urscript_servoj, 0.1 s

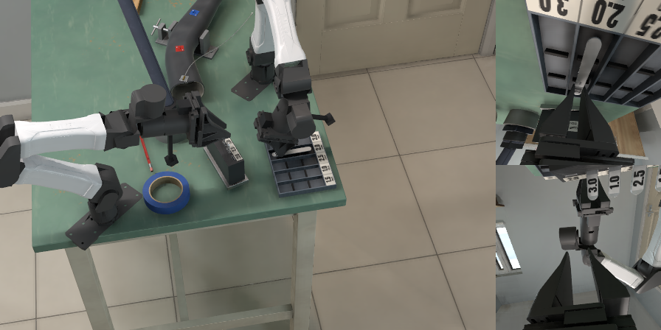R joints 61 -49 154 -6 95 -5, 224 -42 986, 55 82 -17, -84 54 -11, 30. L joints 37 10 116 56 67 -93, 279 102 823, -26 -30 -92, 77 -64 -1, 12. Camera 1092 -954 2385, -42 48 -77, 77 64 -2
servoj([1.0627, -0.8572, 2.6953, -0.0964, 1.6536, -0.0938]) # right
rq_move(153) # right
servoj([0.6466, 0.1691, 2.0241, 0.9761, 1.1694, -1.6185]) # left
rq_move(215) # left

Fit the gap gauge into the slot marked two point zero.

servoj([0.6466, 0.1398, 1.9667, 1.0548, 1.1634, -1.6115]) # left
rq_move(229) # left
